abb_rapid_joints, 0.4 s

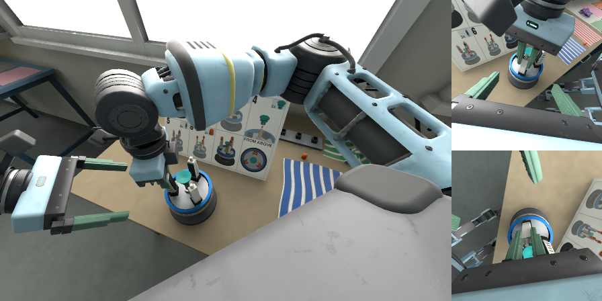R joints 127 12 -90 104 97 -87 18, 420 24 953, 2 5 -100, 96 -27 1, 17. L joints 120 62 -90 126 121 -46 -39, 411 107 989, -1 -78 -62, -100 2 0, 108. Torso joints 381. Base. Head -25 50. Camera 193 -32 1279, 58 -27 -77, -42 -91 0
T_ROB_R: MoveAbsJ [127.3,12.4,-90.4,104.5,96.9,-86.6,17.6], vmax, fine, tool0;
T_ROB_R: g_MoveTo 17.2;
T_ROB_L: MoveAbsJ [119.7,62.1,-89.9,125.8,120.6,-46.1,-39.4], vmax, fine, tool0;
T_ROB_L: g_MoveTo 108.5;
Set_torso [381.4];
Set_base [0.0,0.0,0.0];
Set_head [-24.9,50.1];

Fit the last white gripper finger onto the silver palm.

T_ROB_R: MoveAbsJ [127.0,12.3,-90.6,104.6,96.6,-86.5,17.7], vmax, fine, tool0;
T_ROB_R: g_MoveTo 11.0;
Set_head [-24.8,50.1];
